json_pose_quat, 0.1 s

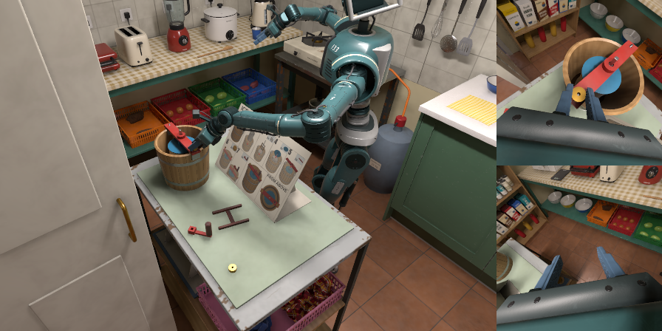R 485 -272 1202, 77 0 -64, 0 -100 0, 65. L 591 437 1056, 70 -6 -72, -9 -100 0, 24. Base. Camera 171 1417 1835, 16 -75 -64, -98 -21 0
{"right": {"position": [0.485, -0.272, 1.202], "rotation": [0.002, -0.905, 0.001, -0.424], "gripper": 0.065}, "left": {"position": [0.591, 0.437, 1.056], "rotation": [0.017, 0.925, -0.042, 0.377], "gripper": 0.024}, "base": [0.000, 0.000, 0.000]}

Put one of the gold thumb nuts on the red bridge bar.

{"left": {"position": [0.591, 0.437, 1.055], "rotation": [0.033, 0.922, -0.082, 0.376], "gripper": 0.000}}
